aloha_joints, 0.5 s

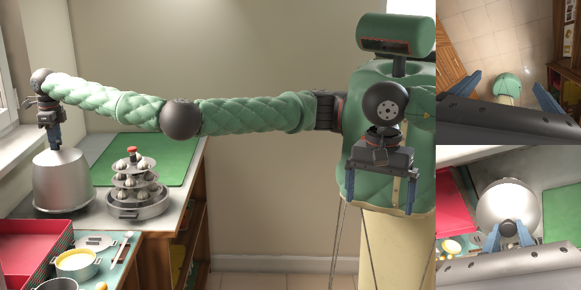R joints 100 18 83 70 -97 -97 152, 614 -945 241, 0 0 -100, -88 -47 0, 33. L joints 112 43 -91 110 110 -97 69, 686 132 323, 0 0 -100, 0 -100 0, 110. Torso joints 528. Base. Camera 1647 388 830, -77 -52 -36, -54 84 -5
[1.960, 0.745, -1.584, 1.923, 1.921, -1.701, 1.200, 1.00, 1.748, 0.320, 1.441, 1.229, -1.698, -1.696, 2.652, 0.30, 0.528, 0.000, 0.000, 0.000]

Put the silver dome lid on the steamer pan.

[1.959, 0.745, -1.584, 1.923, 1.919, -1.700, 1.200, 1.00, 1.876, 0.345, 1.333, 1.121, -1.768, -1.807, 2.696, 0.00, 0.529, 0.000, 0.000, 0.000]
